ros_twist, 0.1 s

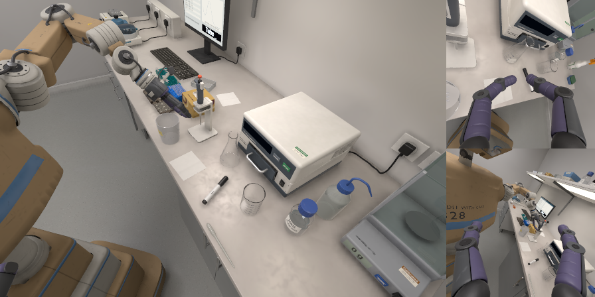R 346 -92 443, -48 87 -7, 78 46 42, 126, tips 0 -74 146, 0 74 147. L 351 479 215, 74 1 -67, 54 -59 59, 15, tips 0 17 145, 0 -14 145. Camera 569 -56 679, -10 67 -74, 97 22 6

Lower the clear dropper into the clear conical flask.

right_twist: {linear: {x: 0.000, y: 0.000, z: 0.000}, angular: {x: 0.00, y: 0.00, z: 0.00}}
right_gripper: {position: 0.126}
right_thumb: {thumb_x: 0.000, thumb_y: 0.000, thumb_z: 0.000}
right_index: {index_x: 0.000, index_y: 0.000, index_z: 0.000}
left_twist: {linear: {x: 0.099, y: -0.172, z: -0.074}, angular: {x: -0.99, y: 0.27, z: 0.60}}
left_gripper: {position: 0.027}
left_thumb: {thumb_x: 0.000, thumb_y: 0.000, thumb_z: 0.000}
left_index: {index_x: 0.000, index_y: 0.000, index_z: 0.000}
